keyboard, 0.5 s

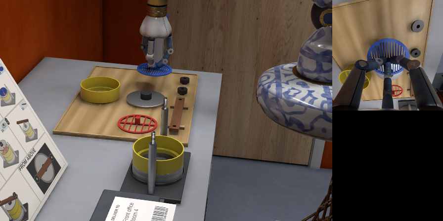R -9 571 1483, -1 100 1, 70 1 -71, 8, tips 0 -11 146, 12 7 146, -10 6 146. Base. Camera 1459, 2 44 90, 100 -5 0

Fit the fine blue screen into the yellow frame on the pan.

> d4 r53 s105 e12 x8
